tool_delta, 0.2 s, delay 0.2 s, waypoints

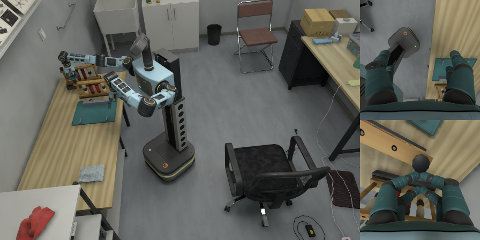R -988 1295 1720, 0 100 0, -85 0 -53, 0, tips 19 -6 125, 19 6 125, -19 6 129, -19 -3 129. L -465 1135 1203, 0 100 0, -100 0 -8, 112, tips 19 66 131, 19 -66 131, -19 -66 131, -19 66 131. Base. Camera 2262, -4 74 68, 100 5 0

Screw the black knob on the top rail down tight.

R501498499500500502500t500502502i500493497m500483491r500515490 L500499500500499499500 B500500500
